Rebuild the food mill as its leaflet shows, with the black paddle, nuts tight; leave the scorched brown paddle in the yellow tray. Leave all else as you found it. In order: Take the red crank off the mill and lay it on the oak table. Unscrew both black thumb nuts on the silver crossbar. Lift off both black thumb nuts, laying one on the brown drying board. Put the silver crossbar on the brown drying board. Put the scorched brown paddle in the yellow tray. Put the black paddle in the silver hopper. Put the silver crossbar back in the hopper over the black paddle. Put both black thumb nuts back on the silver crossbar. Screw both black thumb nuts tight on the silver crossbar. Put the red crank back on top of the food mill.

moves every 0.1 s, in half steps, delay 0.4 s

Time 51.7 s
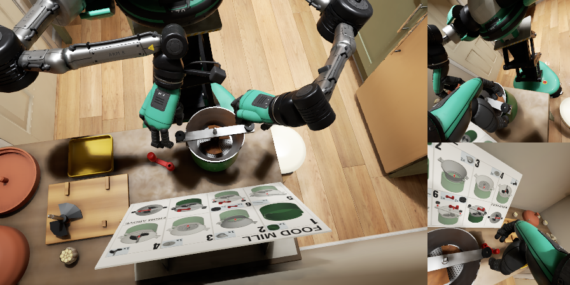C569 R477659317503600499450501413043t515518624i524576625m507577625r490540566l479540559e404610334 L524657324500600498573499432044t515483624i523424625m506424625r490460567l478461559e574629375

L500498500
hold
R500500500t500503500i500497500m500497500 L500500500500500500500t500497500i500502500m500503500
R498508500t500505500i500495500m500495500e500494502 L500508500502502502500t500495500i500504500m500505500
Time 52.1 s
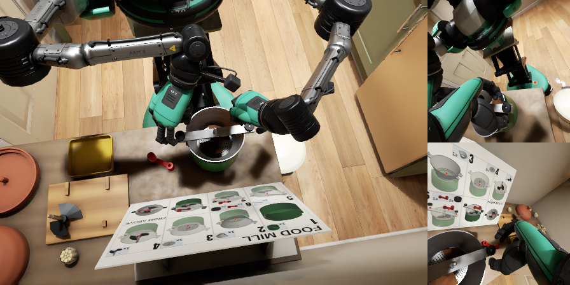C569 R479659318500600499442499419043t515518624i524576625m507577625r490540566l479540559e409607334 L523657323500600498561499421044t515483624i523424625m506424625r490460567l478461559e572625373

R498518498502498500500t500505500i500495500e498494502 L500516502t500495500i500504500e502498502
R498522498t500502500i500499500m500499500e498494502 L500522502t500499500i500501500m500501500e503496503
R500524500t500508498i499496499m499497499r500500499l500500499e500496502 L502522502t501484497i500507499m500507498r500500498l501500499e504496501
R500522502t500501500i499499500m500499500r500501500l500499500e502494502 L502522500502500500500t500498500i500501500m500501500r500500499l501500500e502502500
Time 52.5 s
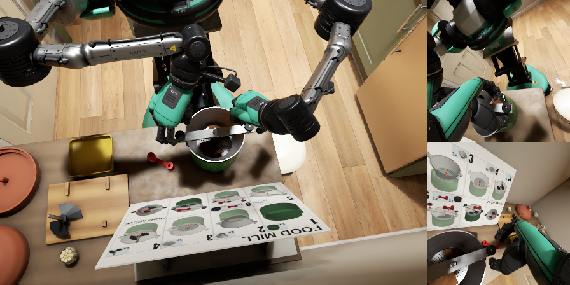C569 R479660318500600500442500418039t515520624i524574625m507574625r490540566l479540559e409607334 L523658323500600499561499421040t515481624i523426625m506426625r490460567l478461559e572625373

R500518500t500508498i499495499m500496499r500500499l500500499e502492502 L500518500t501485497i500507499m500507498r500500499l501500500
R500510500t500497501i500501501m500500501r500500501l500500501e502492502 Lt500506501i500498501m500498501r500500501l500500501
Re500498500 Lt500506501
L500500502t499509501
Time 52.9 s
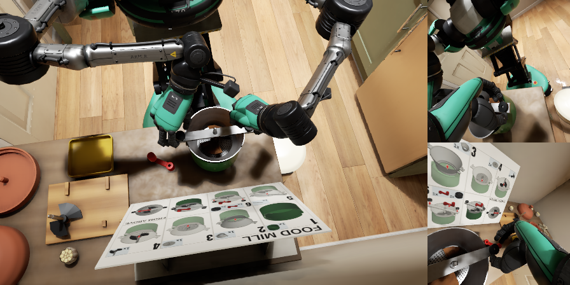C569 R479665318500600500443500418029t515526623i523569625m506571625r490540565l479539559e409606335 L524663323499600499561500421024t515471623i523431625m506432624r490460565l479461559e573625373

Lt500504501
Rt500503500i500496500m500497500 Lt500497500i500503500m500502500
Rt500505500i500494500m500491500e500494502 Lt500491500i500506500m500508500
Rt500505500i500493500m500494500e501486504 L500498500500498500500t500494500m500505500
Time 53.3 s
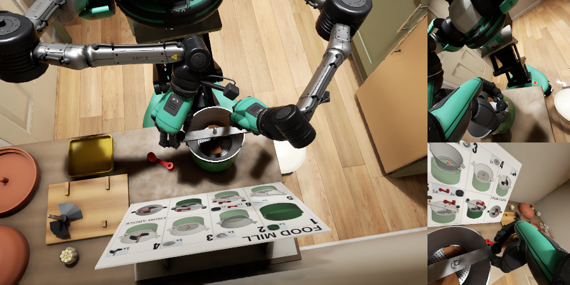C569 R479666318500600500443500418031t515524624i523570626m506571626r490540566l478539560e409605335 L523664323499600500561500421031t515476624i523430626m506430625r490460566l479461560e572625373

Rt500505500i500493500m500494500e501480506 Lt500495500i500506500m500505500
Rt500504500m500496500 L500500500500498500500t500500499m500501500
Rt500506498i500496498m500496498r500500499l501500499e501486504 L500500500500498498500t501493498i500504499m500504499r500500499l500500499
R500500500500496500500t501514496i499493497m500493497r500500497l501500497e502476509 L500500500500494498500t501485495i499507497m500507497r500500497l500500497
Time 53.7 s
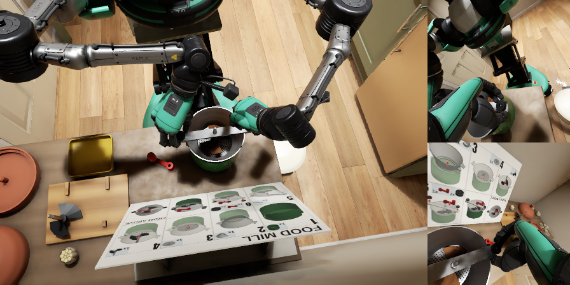C569 R479666318500600500443500418022t515527624i523565626m506564626r490540566l478539560e409604335 L523664323499600500561500421021t515471625i523434626m506435625r490460566l479461560e573625373

R500500500500482500500t502520493i498490496m500491495e489472512 L500500500500480500500t502480494i499509497m500509496l501500497
R500500502500464500500r500500497 L502500502500462500500r500500497
R500498502500440500500t501520494i499490497m499490496r500500497l500500498 L500498502498438500500t503481494m500508497r500500497l501499497
R500498502500418500500t500516495i499491497m499492497l501500498 L500498502498418500500i498509497
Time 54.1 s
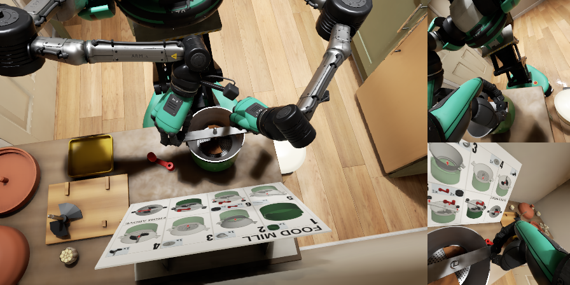C569 R479666318500600500444500417019t515529624i524562625m506563625r490540565l479539559e410600337 L523664323500600500563500422018t515470624i524436626m506437625r490460565l479461559e573625374

R502498502500402500500t500513497i499492498m499493498r500500497l501500498 L500500502500402500500r500500497e560498570
R502498502500394500500t500515495i498491497r500500497l500501498 L500500502500394502500t503484495r500500497l500500498
R500498502500392500500t501517495i499490497m500491497l500500498 L498498500498392502500t503481494l500500498
R500498502500396498500t501520494m500490496r500501497l500500498 L498498500498396502500r500499497l500500498e543484575
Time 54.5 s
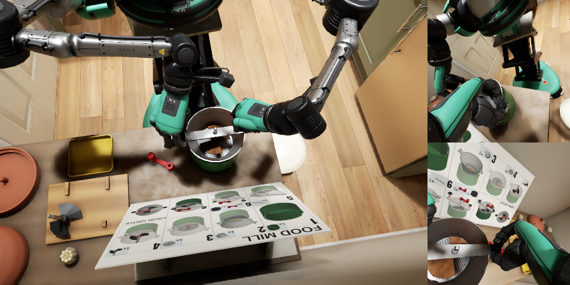C569 R479666318500600501481500402017t516530624i524562625m506562625r490540562l479539556e399599339 L524664323501600500589499454017t514469624i524437625m506437625r490460561l479460555e580626381

R500498502500404498500i499490497l500501498 L498498500498404502500l500499498
R500498502500412498500 L498498500498412502500
R500500500500418500500r500501499l500501499 L498498500498418500500r499499499
R500498500500420500500e487518501 L498498500500420500500
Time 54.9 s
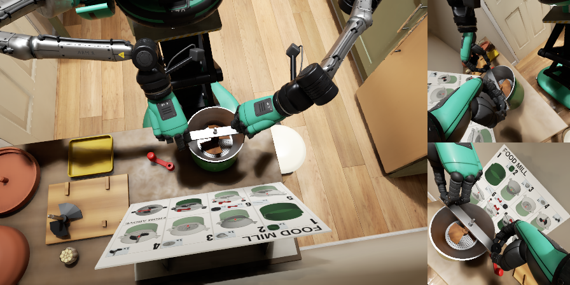C569 R479666318499600501554501416017t515529624i524562625m506562625r490540559l479540553e380606345 L524664323501600500596499529017t515469624i524437625m506438625r491460558l479460553e591624397

R498498500500420500500 L498498500500420500500
R498500500500420500500t502520493r499501499l500501499 L498498500498420500500t504481494r500499499l500499500
R498500500500416500500 L498498500498416500500e490480479
R500500502500410500500 L498498500500410500500
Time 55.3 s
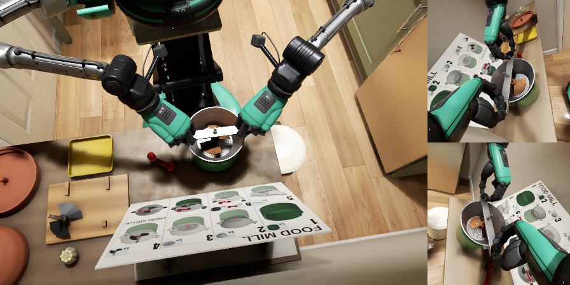C569 R479666318499600500595501469017t515529624i524561625m506562625r490541557l478541552e374612347 L524664323500600501556499583017t514469624i524437625m506438625r490458557l479459551e594621404

R500500502500400500500 L498498500500402498500
R500500500500394500500e570516458 L500498498500394498500e451476422
R500500500500390500500 L500498498498390498500
R500498502500390502500e594496463 L500498498501390496500
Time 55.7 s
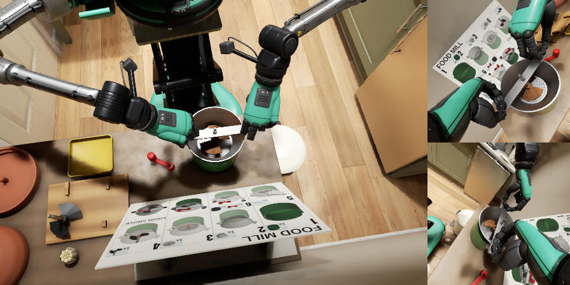C569 R478666318499600500598501521017t515529624i524562625m506561625r490542556l478542551e379617343 L523664323499600500506500600017t515469624i524437625m506438625r490458556l478458551e592618400

R500498502500396502500 L500498498501396496500e427466423
R500498502499406504500 L502498500501406496500e427446441
R500498502499426504500 L502498500501426496500
R500498502499446504500 L504498499501446496500
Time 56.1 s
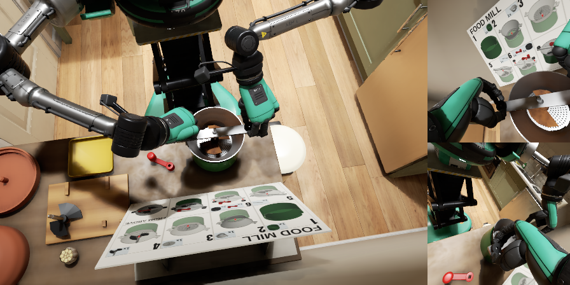C569 R478666318501600500555500583017t516529624i524562625m506561625r490542556l478542551e395620335 L523664323499600500435499576017t515469624i524437625m506438625r490458556l478458551e582614384

R500500502500470502500e523502497 L504498499500470498500e469458491
Re508494500
Rt501517495i498492497m500494497r500501500
Rt501520494i498491497m500493497 L502498500t504480493r500499499
